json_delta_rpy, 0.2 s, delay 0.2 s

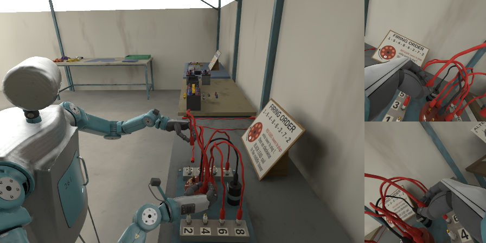R 589 -108 210, 51 85 -13, 86 -51 -1, 12, tips 15 34 124, 21 61 125, 4 62 125. L 594 163 240, 32 -87 -36, -95 -32 -7, 11, tips 14 -32 124, 20 -59 125, 4 -58 124. Base. Camera 439 -662 699, 13 90 -41, 99 -15 -2

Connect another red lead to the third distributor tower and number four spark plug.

{"right": {"position": {"x": 0.0, "y": 0.0, "z": -17.9}, "grip": 0.00}, "left": {"position": {"x": 5.7, "y": -16.4, "z": -13.0}, "grip": 0.00, "middle": {"middle_x": 0.7, "middle_y": -1.1, "middle_z": 1.1}}}
